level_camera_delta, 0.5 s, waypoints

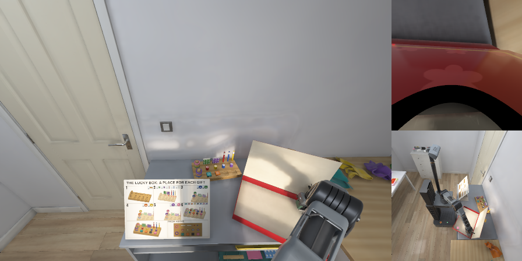R 624 778 413, 4 98 17, 97 0 -24, 33. Base. Camera 808, 0 53 85, 100 0 0

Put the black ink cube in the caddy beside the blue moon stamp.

R500471500500500500495 B500500500
